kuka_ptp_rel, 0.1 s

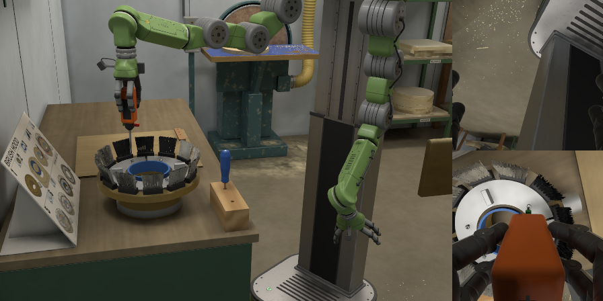R joints 9 54 34 19 132 134 -99, 689 -287 1142, 2 2 -100, -76 -65 -2, 35, tips 19 -24 146, 18 27 146, -18 25 145, -18 -25 146. L joints 7 -24 15 57 147 95 -98, 88 215 643, -53 0 -85, 36 -90 -23, 126, tips 18 74 147, 18 -74 147, -18 -74 147, -18 74 147. Torso joints 827. Base. Camera 1497 944 1577, -66 -65 -37, -71 70 2

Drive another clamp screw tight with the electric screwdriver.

R: PTP_REL {A1 -0.02, A2 -0.26, A3 -0.50, A4 0.42, A5 0.40, A6 -0.58, A7 0.41}
R: GRIP(20.0)
